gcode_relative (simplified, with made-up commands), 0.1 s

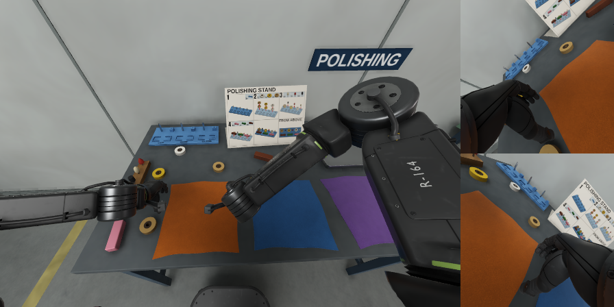R 399 -4 77, 0 0 -100, 100 6 0, 60, tips 13 3 105, 18 76 105, 3 75 105, -10 76 102, -24 78 91. L 391 234 89, 0 0 -100, -100 -5 0, 60, tips 13 -3 105, 18 -76 106, 3 -76 105, -10 -76 102, -24 -78 91. Base. Head 0 45. Camera 134 2 570, 71 0 -71, 0 -100 0

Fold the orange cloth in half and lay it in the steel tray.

T1 G91 G1 X-1.0 Y0.7 Z-8.9 A0.0 B0.0 C0.0 S59.9
T2 G91 G1 X-3.0 Y-3.7 Z-13.0 A0.0 B0.0 C0.0 S60.5
